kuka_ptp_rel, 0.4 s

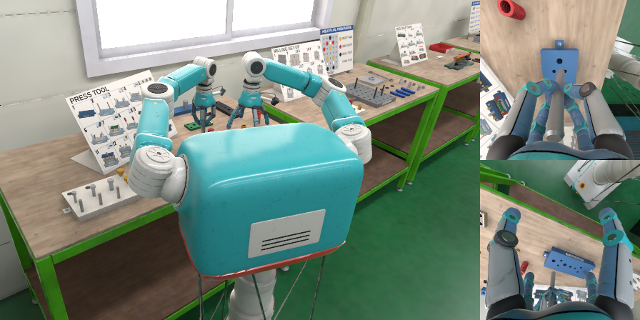R joints 88 41 -52 105 99 -109 -7, 404 -111 227, 0 0 -100, 0 100 0, 126, tips 0 -73 123, 72 0 123, 0 72 123, -72 0 123. L joints 100 13 -73 42 -85 95 -65, 559 9 170, 0 0 -100, -42 -91 0, 9, tips 0 10 123, 12 0 123, 0 -13 123, -10 0 122. Torso joints 431. Base. Camera -668 366 801, 78 -33 -53, -35 -93 7

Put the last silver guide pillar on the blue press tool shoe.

L: PTP_REL {A1 -3.48, A2 -0.44, A3 -1.46, A4 1.69, A5 -1.46, A6 -3.41, A7 0.86}
L: GRIP(0.0)
L: SET_thumb({thumb_x 0.0, thumb_y 0.0, thumb_z 1.0})
L: SET_ring({ring_x 0.0, ring_y 0.0, ring_z 1.0})
